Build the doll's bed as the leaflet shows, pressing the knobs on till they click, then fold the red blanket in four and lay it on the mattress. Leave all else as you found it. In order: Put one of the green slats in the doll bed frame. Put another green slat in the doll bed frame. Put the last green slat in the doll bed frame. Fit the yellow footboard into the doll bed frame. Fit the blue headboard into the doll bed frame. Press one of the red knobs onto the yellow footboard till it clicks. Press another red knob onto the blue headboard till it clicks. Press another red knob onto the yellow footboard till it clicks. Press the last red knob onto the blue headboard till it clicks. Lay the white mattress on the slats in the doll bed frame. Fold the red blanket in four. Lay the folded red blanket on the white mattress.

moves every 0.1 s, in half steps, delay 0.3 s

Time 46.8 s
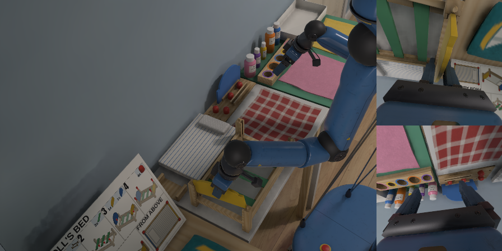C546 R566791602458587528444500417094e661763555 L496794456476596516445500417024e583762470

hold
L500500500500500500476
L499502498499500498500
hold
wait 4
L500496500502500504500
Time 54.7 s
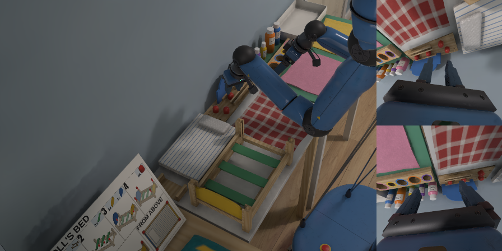C546 R566791602459587528444500417094e661763555 L516787571486593535406499465032e577759493

L518500600499516498500
L514498573499512498500
L507498539
L501498511
hold
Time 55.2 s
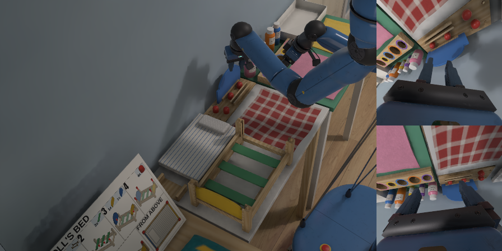C546 R566791602459587528444500417094e661763555 L521787602493594534402500481032e568749515

hold
hold
hold
hold
L496504502501514502500
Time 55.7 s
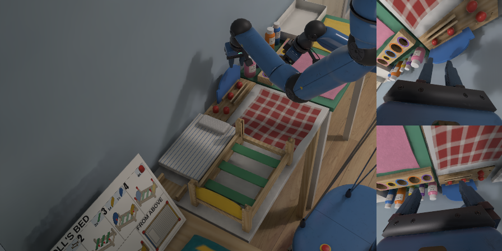C546 R566791601458587528444500417094e661763555 L522787605494594534401500483032e567746519

L495508504501530502500
L492508506500540504500
L489510505500548504500
L491512504500550504500
L492510506502550504500
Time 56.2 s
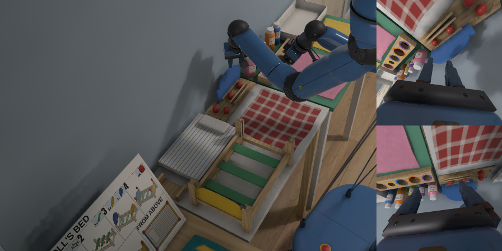C546 R566791602458587528444500417094e661763555 L521788606498594535400499498032e566746519

L489512505502550504500
L487514506502548504500
L487524506500534504500
L487536506499518503500
L491546504
